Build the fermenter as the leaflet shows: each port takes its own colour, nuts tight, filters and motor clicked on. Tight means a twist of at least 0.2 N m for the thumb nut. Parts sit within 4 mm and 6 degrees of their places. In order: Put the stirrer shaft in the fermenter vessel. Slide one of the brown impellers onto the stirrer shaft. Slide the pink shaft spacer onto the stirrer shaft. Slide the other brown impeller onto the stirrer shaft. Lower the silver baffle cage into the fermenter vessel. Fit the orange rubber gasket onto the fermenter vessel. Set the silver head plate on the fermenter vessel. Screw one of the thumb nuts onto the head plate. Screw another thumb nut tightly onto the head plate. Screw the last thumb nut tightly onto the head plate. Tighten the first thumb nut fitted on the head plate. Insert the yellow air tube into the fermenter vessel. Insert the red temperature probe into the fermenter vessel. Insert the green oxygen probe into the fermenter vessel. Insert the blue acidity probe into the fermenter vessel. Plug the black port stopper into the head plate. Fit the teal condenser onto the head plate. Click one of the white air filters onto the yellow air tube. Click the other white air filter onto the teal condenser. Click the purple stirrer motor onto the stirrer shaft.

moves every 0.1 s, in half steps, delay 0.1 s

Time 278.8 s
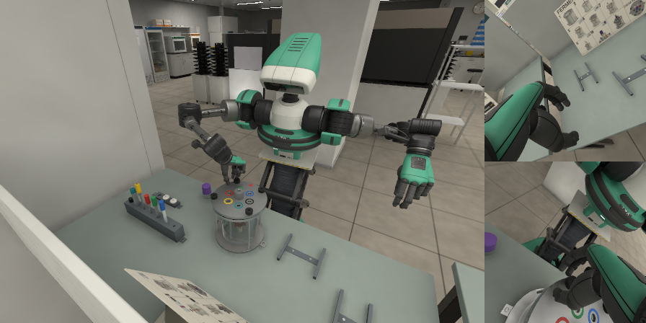C531 R491627429501600500553499585031t516524625i524570625m506571626r490540566l479539560e443577480 L620611381500600500545500589046t515484624i524423625m506423625r490460566l478461560e676594466

R563500478e529494461
R546500506m498489497e507492491
R514500532m499487496e485494520
R474500547m499491497
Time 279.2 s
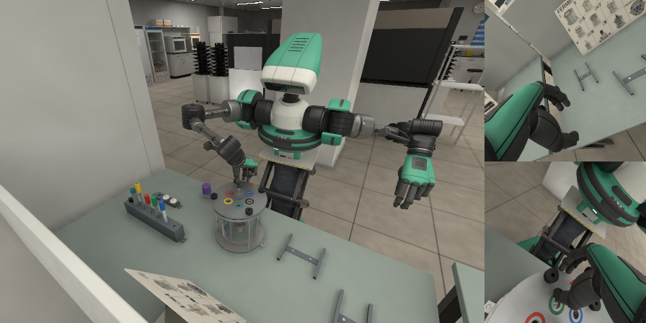C531 R501627427500600500552500585032t515524625i524570625m506571626r490540566l479539560e449576473 L621611381500600500545500589046t515484624i524423625m506423625r490460566l478461560e676594466

R446498545m500499500
R439500520m500503501
R450500493t509508499
R489500464t503504499
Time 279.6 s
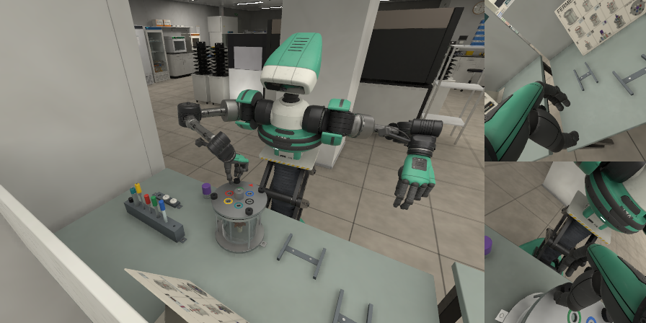C531 R491626433501600500553500585032t514522625i524570625m506568625r490540566l479539560e442577481 L621611381500600500545500589046t515484624i524423625m506423625r490460566l478461560e676594466

R527500451t501501500e530496454
R554500459t499499500e535490452
R563500478
R545498510
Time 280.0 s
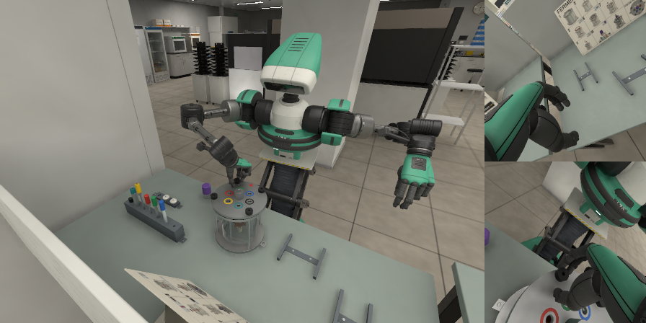C531 R497627425500600500553499585033t515524624i525573626m506571625r490540566l479539560e447576475 L621611381500600500545500589046t515484624i524423625m506423625r490460566l478461560e676594466

R513500538
R473500549
R446500543
R439500520t505503500
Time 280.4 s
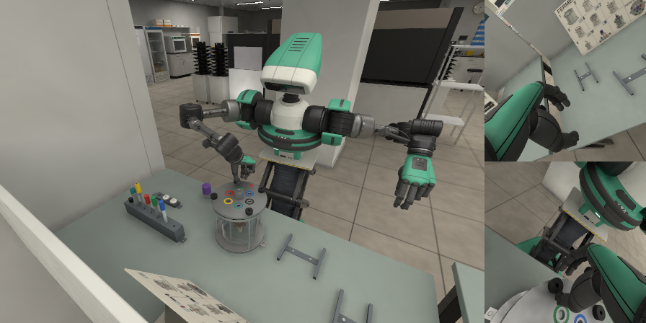C531 R498626432500600499553500585036t507519624i524570625m506570625r490540566l479539560e445577477 L621611381500600500545500589046t515484624i524423625m506423625r490460566l478461560e676594466

R448500493t513508501e492498513
R486498466e515492476
R525498451t501501500
R554500459t499500500
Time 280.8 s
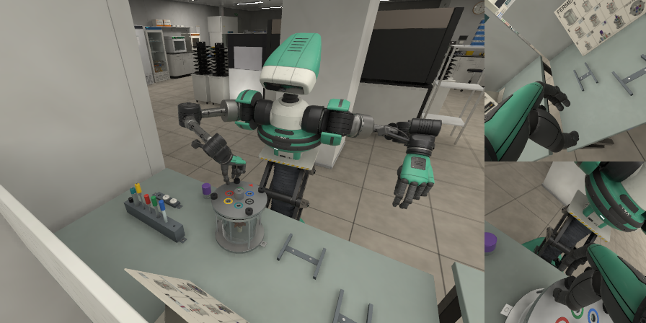C531 R491626429501600500553499585031t516524624i524570625m506571625r490540566l479539560e443577480 L620611381500600500545500589046t515484624i524423625m506423625r490460566l478461560e676594466

R563500478
R547500508
R515500538e485496520
R473498549e468494546
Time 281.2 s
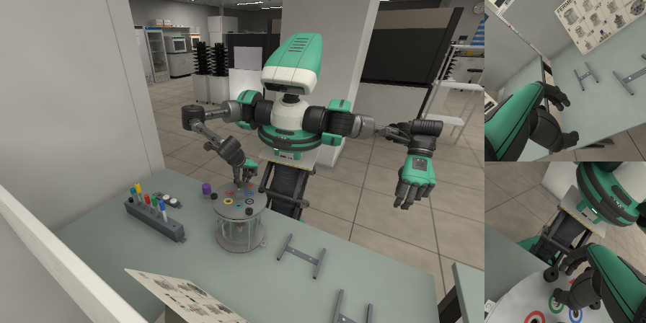C531 R501627427500600500552500585031t515524624i524570625m506570625r490540566l479539560e448577473 L621611381500600500545500589046t515484624i524423625m506423625r490460566l478461560e676594466

R444498545e465500552
R437500520e475504539
R446500493t513508500e492502511
R486498466e515498476
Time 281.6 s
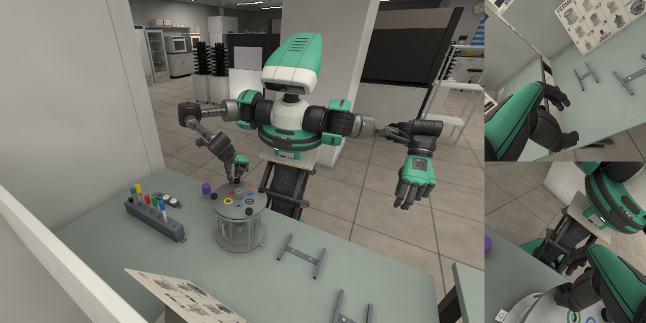C531 R491626433501600500553500585033t513522625i524570625m506570625r490540566l479539560e442577481 L621611381500600500545500589046t515484624i524423625m506423625r490460566l478461560e676594466

R522500455t501501500e528500457
R535500478e520498470
R527500508t499499500
R514498516m500496499
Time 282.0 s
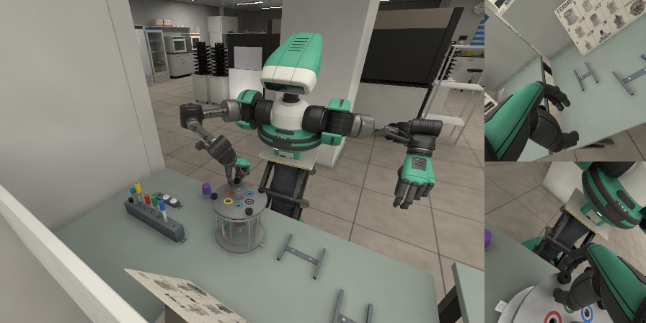C531 R495626428500600500553500585032t516524624i524570625m506571625r490540566l479539560e446577476 L621611381500600500545500589046t515484624i524423625m506423625r490460566l478461560e676594466

Rm500499500
hold
R500500500
Rt500502500i500497500m500498500
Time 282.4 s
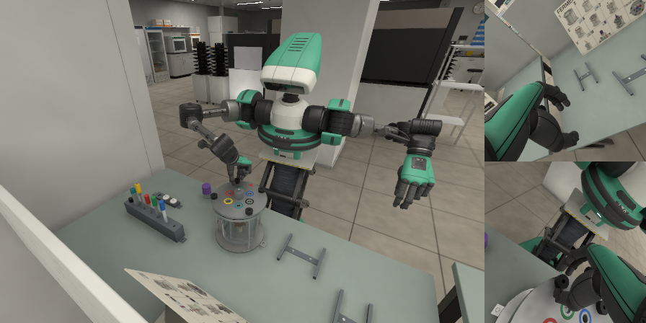C531 R495626429500600500553500585031t515524624i524570625m506570625r490540566l479539560e445576477 L621611381500600500545500589046t515484624i524423625m506423625r490460566l478461560e676594466

R500500500t500504500i500495500m500495500
R498500498i500495500
Rt500504500i500495500m500495500
Rt500504500i500495500m500495500
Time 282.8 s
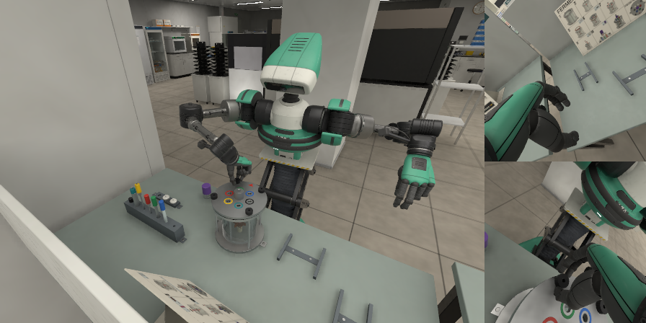C531 R495626429500600500553500585023t515527624i524565625m506565625r490540566l479539560e445576477 L621611381500600500545500589046t515484624i524423625m506423625r490460566l478461560e676594466

Ri500495500m500495500
Rt499500500i500499500m500499500
Rt501513496i499494497m500495497r500500499l500500499
Rt502525491i498488495m499489494r500500497l501500497
R500500500500508500500t504533486i497484494m499485492
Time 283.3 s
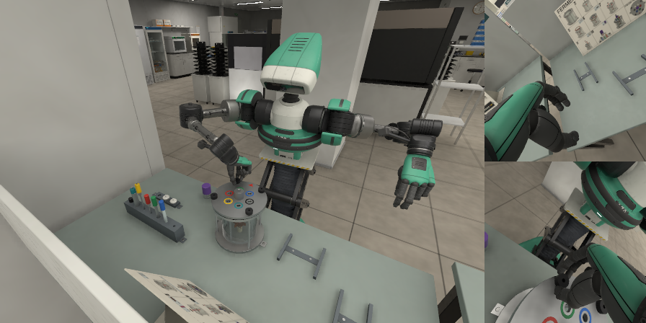C531 R495626429500600500553500585018t515529624i524561625m506562625r490540565l478539559e445577477 L621611381500600500545500589046t515484624i524423625m506423625r490460566l478461560e676594466

R500498500500514500500r500500497
R500498500500518500500m500485493r500500497l501500498
R502498502500518500500i497484494l501500498
R502498500500518500500r500500497l500500498
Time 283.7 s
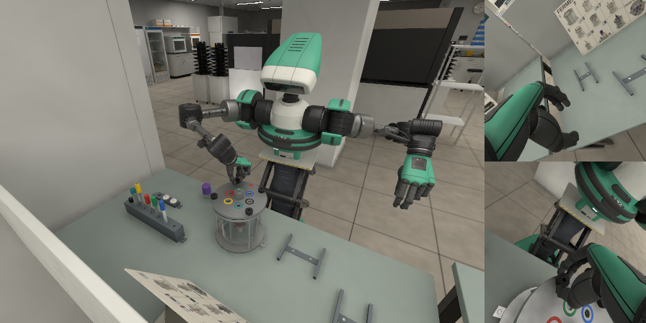C531 R495627429500600500561500579015t514531623i524560625m506562624r490540562l479539556e444577478 L621611381500600500545500589046t515484624i524423625m506423625r490460566l478461560e676594466

R502498500500518500500r500500497l500500498
R502498500500518500500
R502498500500516500500t507531487r500501498l500501498
R502498500498510500500
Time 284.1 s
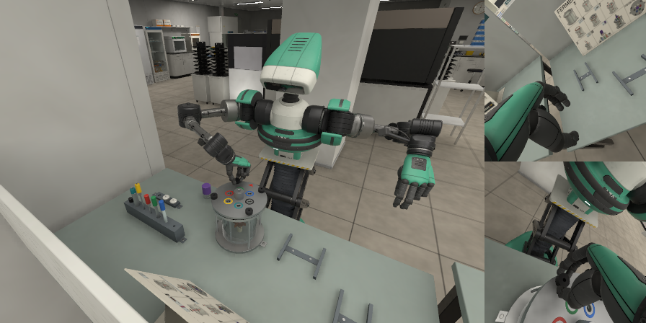C531 R495627429500600501571500571015t512531623i525559625m507562625r490540559l479539554e443577481 L621611381500600500545500589046t515484624i524423625m506423625r490460566l478461560e676594466

hold
Rt510531487r500501499l500501499
hold
R502498498500502500500
R502498500500508500500t510531486r499501499l500501499e497492506
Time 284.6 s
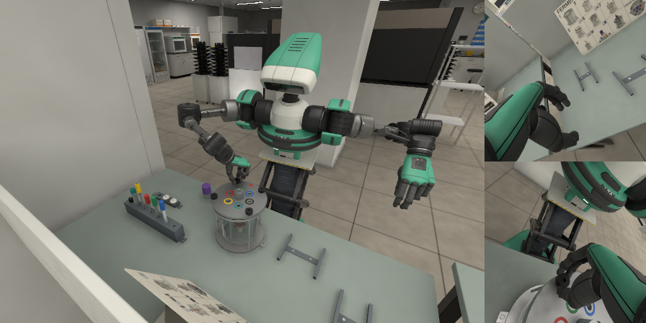C531 R495627429500600500573500569015t512531624i525559625m507562625r490541557l478541552e442577482 L621611381500600500545500589046t515484624i524423625m506423625r490460566l478461560e676594466

R502498500500516500500
R502498498500518500500t511532486r500501499
R502498498500518498500
R502498498500518498500
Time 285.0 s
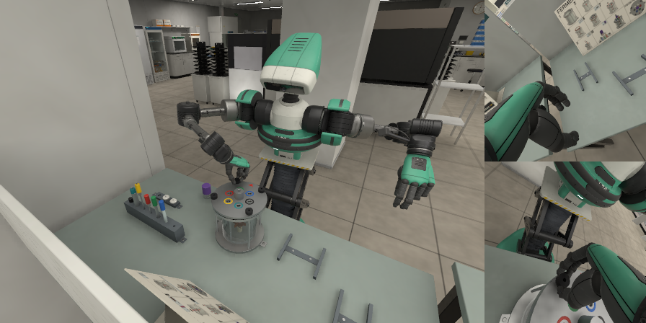C531 R495627429500600500579500561014t511531623i526559625m507562625r490542556l478542551e441577483 L621611381500600500545500589046t515484624i524423625m506423625r490460566l478461560e676594466

R502498498500520500500t514531486i495485494r499501500
R502498498498520500500
R502498498498518500500
R502498498500512500500t517532486m498483492
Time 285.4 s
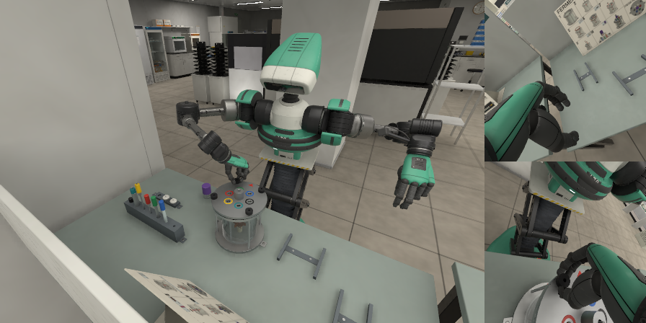C531 R495627429500600500586499551015t509531623i525559625m507562625r490543556l478542551e440577486 L621611381500600500545500589046t515484624i524423625m506423625r490460566l478461560e676594466

hold
hold
Rt518532485m500486493
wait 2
Rt518533485i496483493
hold
R500498502
hold
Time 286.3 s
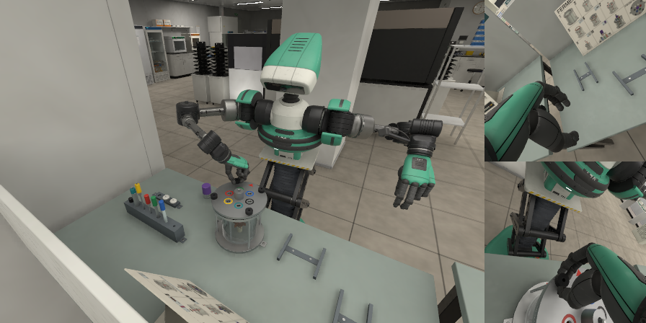C531 R495626429500600501587499549015t511531623i523561625m505561624r489543556l478542551e439577487 L621611381500600500545500589046t515484624i524423625m506423625r490460566l478461560e676594466

Rt519533485
hold
R500498502498504500500t511517495i499491497m500493497
Rt499500500i500499500m500499500
Rt500499500i500501500m500501500
Rt501499500i499502500m500502500
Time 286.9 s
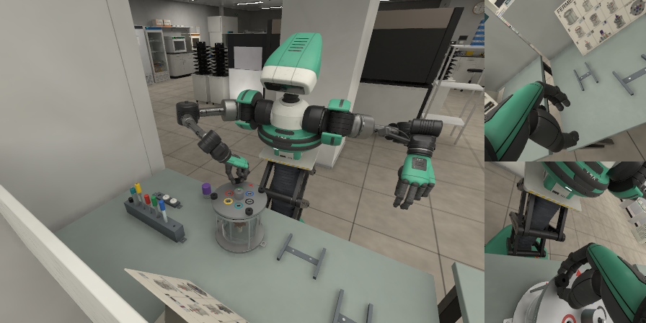C531 R495626429500600500588500548017t509529624i523561626m506562625r489543556l478542551e439577488 L621611381500600500545500589046t515484624i524423625m506423625r490460566l478461560e676594466

Rt502499500i499502500m500502500
Rt502498500i500503500m500502500
Rt503494500i500507500m500506500r500498503l501498502
Rt504495500i501506500r501497504l500499503
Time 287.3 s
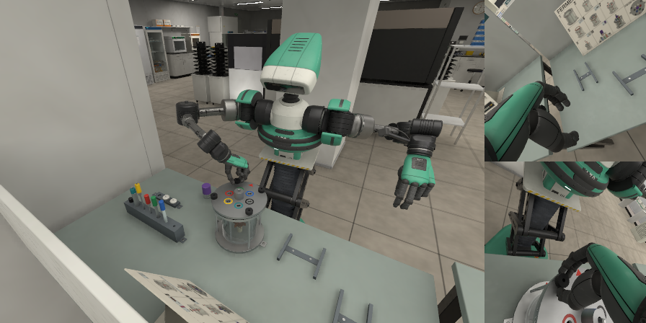C531 R495626429500600500588500547023t511527624i523565626m506564625r489543556l478542551e439577488 L621611381500600500545500589046t515484624i524423625m506423625r490460566l478461560e676594466

Rt503498500r500498506l501498506
Rm501501500l500499504
Rr500500503
Rt501501501r500500502l500500502
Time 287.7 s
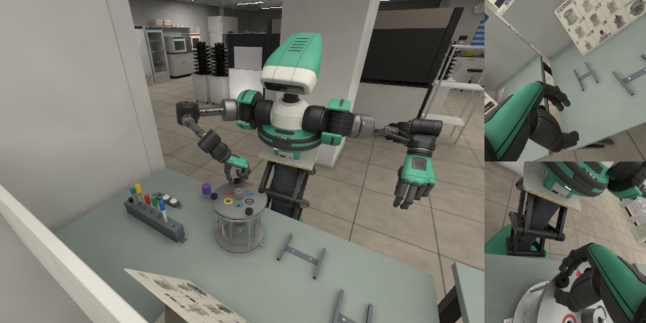C531 R495626429500600500588500547031t514524624i523570626m506569625r490540563l478540557e439577488 L621611381500600500545500589046t515484624i524423625m506423625r490460566l478461560e676594466

Rr500500502
Rr500500502
Rr500500502l501500501
Rt500506500i500494500m500496501l501499501
hold
Rt500506500i500494500m500495500l500500501
Rt500500499i500494499m500494499
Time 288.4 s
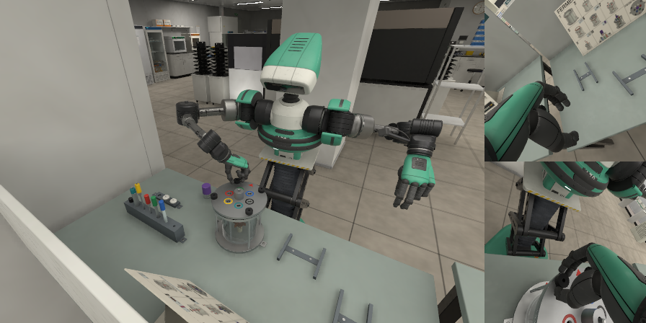C531 R495626429500600500588500547024t515527625i523566626m507566626r490540566l479539559e439577488 L621611381500600500545500589046t515484624i524423625m506423625r490460566l478461560e676594466

Rt500500499i500494499m500494499
Rt500503499i500499500m500499500
Rt501517496i499495498m499495498r500500499l500500499
Rt503529490i498489496m499490495r500500497l501500497
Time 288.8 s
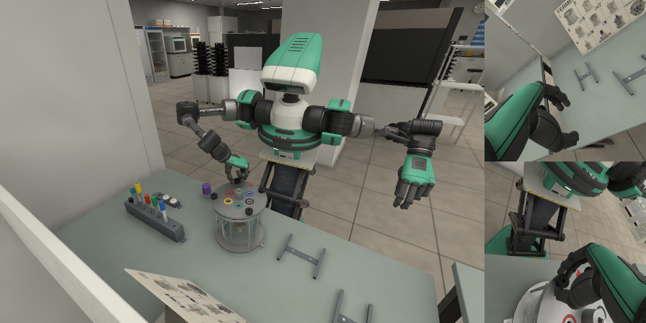C531 R496626429500600500588500547020t515527624i524561626m507562626r490540566l479539560e439577488 L621611381500600500545500589046t515484624i524423625m506423625r490460566l478461560e676594466

Rt504536485i498484494m499485493
Rm499485493r500500497l501501497
R502498500t503533486i497484494r500500497l501500498
Rl500500498
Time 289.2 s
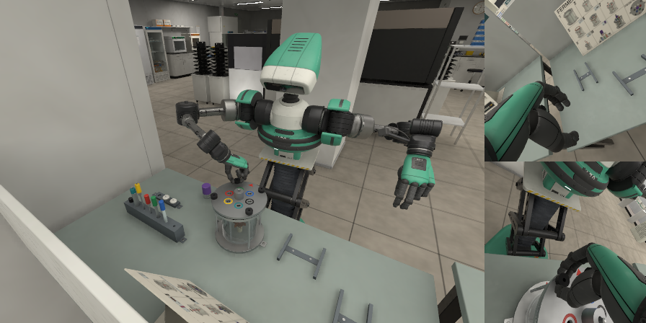C531 R495626429500600500588500547016t516531624i525561625m506562625r490540563l479540557e439577488 L621611381500600500545500589046t515484624i524423625m506423625r490460566l478461560e676594466

Rr500500497l500500498
hold
Rr500501497l500501498
hold
R502498500500496500500
R502498500500488500500r500501498l500501498
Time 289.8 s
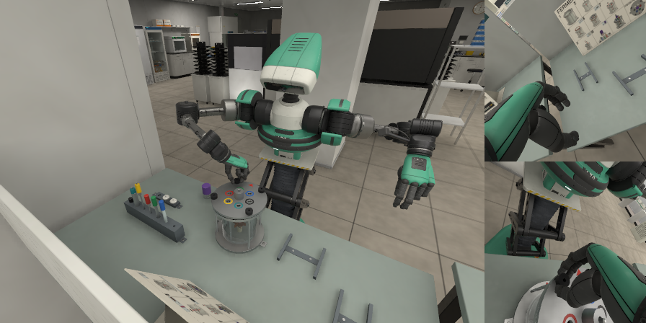C531 R495626429500600500588500547016t515531624i523561625m505562625r490541558l478541553e439577488 L621611381500600500545500589046t515484624i524423625m506423625r490460566l478461560e676594466

R502498500500482500500
R502498500500480500500
R502498500500480500500t502533486r500502499e511490481
R502498500500480502500
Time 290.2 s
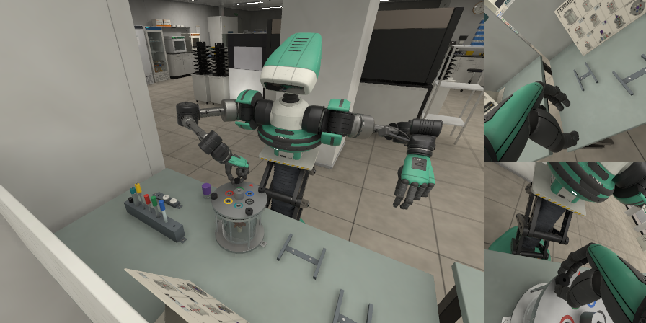C531 R495626429501600500583499556016t516531624i523561625m505562625r490541556l478542551e440578485 L621611381500600500545500589046t515484624i524423625m506423625r490460566l478461560e676594466

R502498500500486502500
R502498500500492500500
hold
hold
